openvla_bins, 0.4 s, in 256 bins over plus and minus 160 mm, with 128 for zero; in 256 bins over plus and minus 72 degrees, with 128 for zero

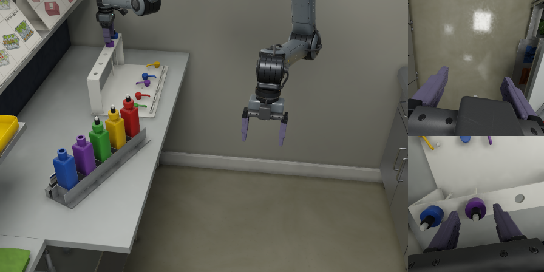R -437 -457 2209, -1 81 59, -8 59 -80, 58. L 168 7 1372, -5 89 45, -98 -13 16, 94. Base. Camera 1183, 1 -80 -60

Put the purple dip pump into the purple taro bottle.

128 146 141 128 128 128 158 128 128 128 128 128 128 255 128 128 128
